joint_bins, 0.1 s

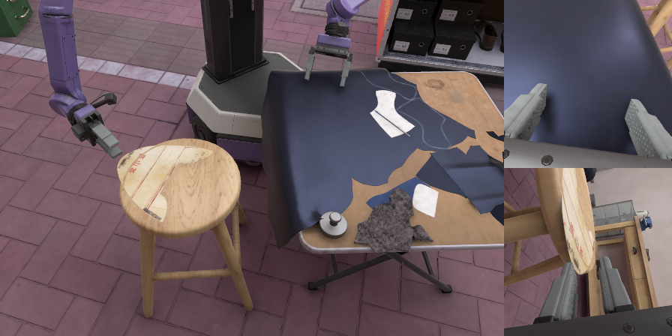R joints 85 105 21 78 -147 88 84, 267 -613 14, 97 19 -13, 13 2 99, 29. L joints 69 46 69 130 3 51 46, 371 4 19, 41 -56 -72, -80 -59 0, 94. Torso joints 412. Camera 999 -701 712, -52 37 -77, 58 82 0

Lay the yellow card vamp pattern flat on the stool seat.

108 138 159 144 126 100 144 78 128 128 128 128 128 128 128 255 128
